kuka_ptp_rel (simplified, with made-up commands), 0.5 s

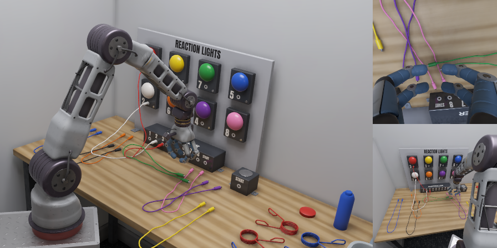R joints 64 21 112 1 44 -97, 533 -454 109, 3 -5 -100, 85 53 0, 23, tips 18 -19 131, 18 19 130, -18 19 130, -18 -19 130. Torso joints 301. Base. Camera -925 -73 893, 89 -24 -39, -23 -97 8

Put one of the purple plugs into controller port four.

PTP_REL {A1 6.12, A2 8.62, A3 -1.53, A4 0.22, A5 -4.92, A6 -5.27}
